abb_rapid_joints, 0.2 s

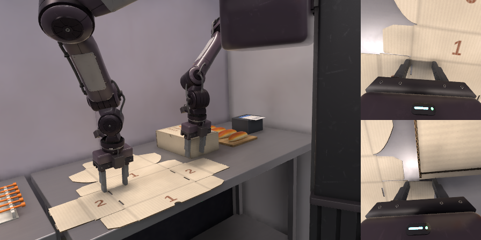R joints 74 40 -125 107 -47 -34 -7, 362 -191 38, 16 -7 -98, -39 -92 0, 60. L joints 73 23 -121 77 -42 -13 -59, 493 113 16, 16 -6 -99, -39 -92 0, 59. Torso joints 931. Base. Camera -93 692 367, 49 -85 -20, -87 -49 -7
T_ROB_R: MoveAbsJ [74.1,40.4,-125.1,106.6,-46.8,-33.9,-6.6], vmax, fine, tool0;
T_ROB_R: g_MoveTo 60.2;
T_ROB_L: MoveAbsJ [73.2,22.7,-120.9,76.9,-41.9,-12.7,-58.6], vmax, fine, tool0;
T_ROB_L: g_MoveTo 59.1;
Set_torso [931.5];
Set_base [0.0,0.0,0.0];

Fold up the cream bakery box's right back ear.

T_ROB_R: MoveAbsJ [72.6,48.6,-124.4,109.7,-44.1,-35.6,-13.8], vmax, fine, tool0;
T_ROB_L: MoveAbsJ [72.9,22.5,-121.0,76.5,-41.6,-12.6,-58.7], vmax, fine, tool0;
T_ROB_L: g_MoveTo 59.5;
Set_torso [930.3];
Set_base [-0.1,0.0,0.0];
